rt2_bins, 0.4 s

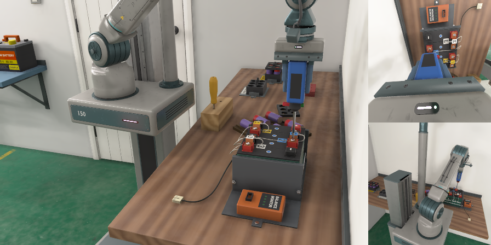R 126 627 285, 1 0 -100, 9 -100 0, 42. Base. Camera 1021 777 583, -81 -43 -40, -45 89 -6

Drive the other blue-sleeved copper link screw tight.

0 121 128 145 128 128 124 181 128 128 128
